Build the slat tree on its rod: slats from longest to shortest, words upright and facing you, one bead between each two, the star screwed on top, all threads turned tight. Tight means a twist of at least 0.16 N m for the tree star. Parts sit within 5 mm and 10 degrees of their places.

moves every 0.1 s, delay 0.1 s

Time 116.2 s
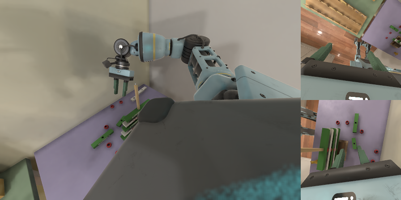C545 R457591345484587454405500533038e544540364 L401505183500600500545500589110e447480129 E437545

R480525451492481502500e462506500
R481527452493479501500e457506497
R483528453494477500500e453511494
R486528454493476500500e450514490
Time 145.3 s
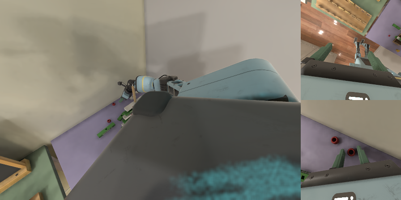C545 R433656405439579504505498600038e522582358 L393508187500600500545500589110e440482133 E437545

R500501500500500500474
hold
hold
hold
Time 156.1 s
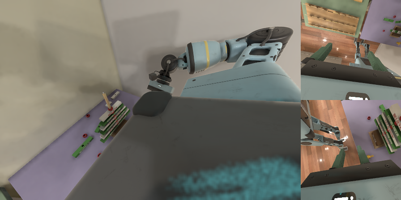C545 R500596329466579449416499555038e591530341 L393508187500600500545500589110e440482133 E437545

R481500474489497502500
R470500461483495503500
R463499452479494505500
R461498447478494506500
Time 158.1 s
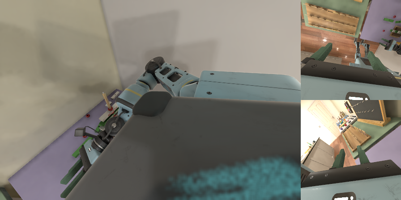C545 R433602257439527426438542566038e506561360 L393508187500600500545500589110e440482133 E437545

R478530509498529481500
R478532512499531481500
R479534515499532482500
R480533518499532482500
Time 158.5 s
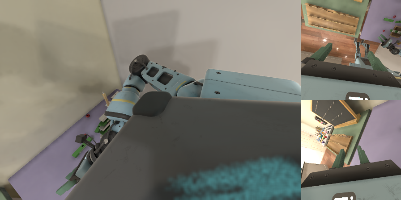C545 R423615261422545457486555582038e489556353 L393508187500600500545500589110e440482133 E437545

R480532521499533482500
R481530523499533482500
R482528525499533483500e477508476
R482523527500534483500
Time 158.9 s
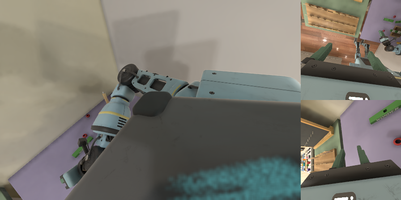C545 R415629271425566494541553574038e478562343 L393508187500600500545500589110e440482133 E437545

R483519529500534483500
R484515530499533484500
R485510530498533484500
R486505530497532484500
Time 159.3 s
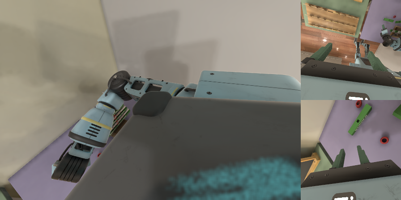C545 R407636284449582527583538542038e470565334 L393508187500600500545500589110e440482133 E437545

R487500530496532484500
R487496530496532485500
R487493529495531486500
R489495526494529487500
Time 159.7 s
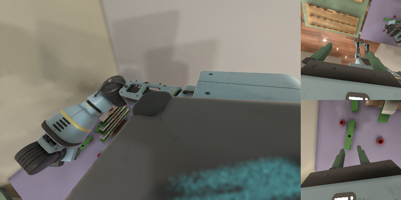C545 R402636297486591538598517494038e465566327 L393508187500600500545500589110e440482133 E437545

R490500522494525489500
R493511516495518492500
R495521511497511495500
R497522506499506498500
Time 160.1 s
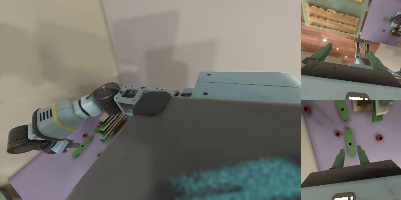C545 R398638305512595530592500461038e461567318 L393508187500600500545500589110e440482133 E437545

R498517502
R499509501
R500503500
hold
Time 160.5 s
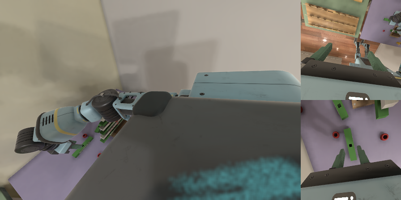C545 R398644306514595529591499458038e460572314 L393508187500600500545500589110e440482133 E437545

hold
R498503496495500503500
R496506492490500505500e505501510
R496510492490500505500e505503508
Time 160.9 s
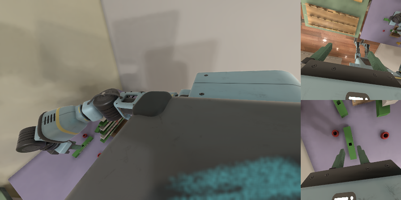C545 R397645305512596525591500458038e461572315 L393508187500600501545500589110e440482133 E437545

R496512493491500504500e504507505
R498517495494500502500e503510500
R499519498
R499517499
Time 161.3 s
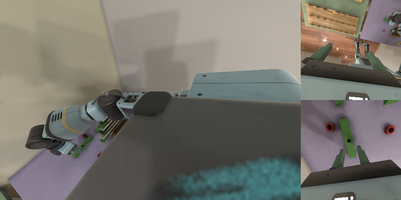C545 R396651302507599514591499458038e463574317 L393508187500600500545500589110e440482133 E437545

R500515500
R500510501
R500506500
hold
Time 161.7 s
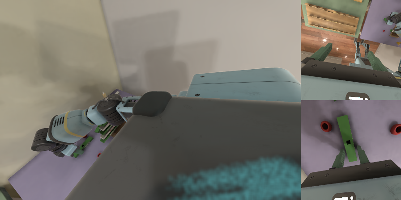C545 R396657302507599514591499458038e462578314 L393508187500600500545500589110e440482133 E437545

R500501500500500500474
hold
hold
hold
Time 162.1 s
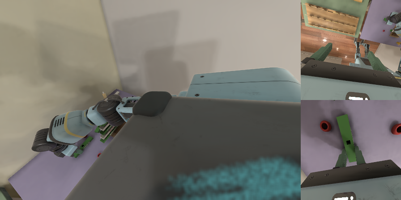C545 R396657302507599514591499458025e462578313 L393508187500600500545500589110e440482133 E437545

R500498500
R500487500
R500473501
R501457503
